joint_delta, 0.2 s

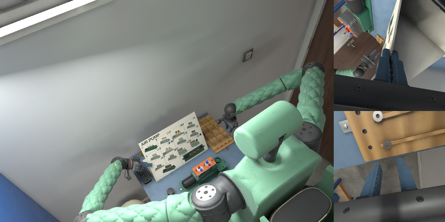R joints 78 60 -116 117 -115 61 -25, 581 -320 83, 0 0 -100, 100 0 0, 27. L joints 62 59 -97 94 -37 59 -73, 645 268 121, -28 -82 -50, 87 1 -50, 3. Torso joints 897. Base. Camera -205 496 1636, 58 -28 -76, -53 -84 -10

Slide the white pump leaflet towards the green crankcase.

L500500500500500499500497 B500500500
